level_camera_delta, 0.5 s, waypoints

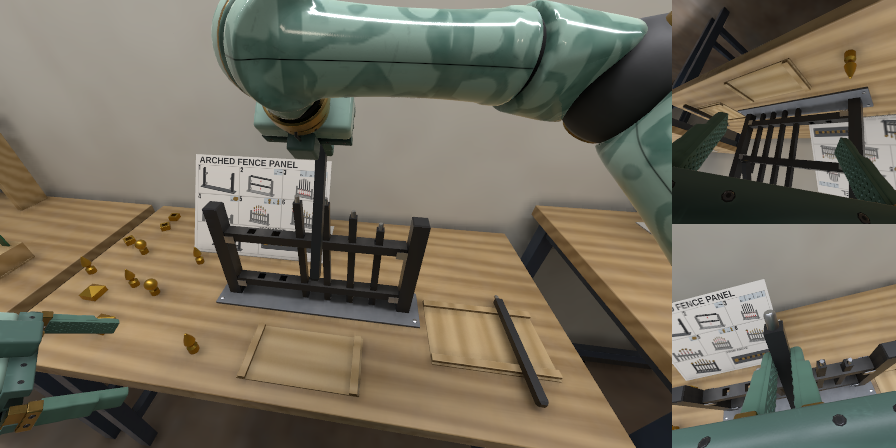R -23 142 404, 12 63 76, 99 0 -15, 15. L -299 348 182, 56 70 44, -62 0 79, 110. Base. Head -14 36. Camera 563, 0 58 81, 100 0 0

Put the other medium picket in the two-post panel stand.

R388472549548498493485 L500500500500500500500
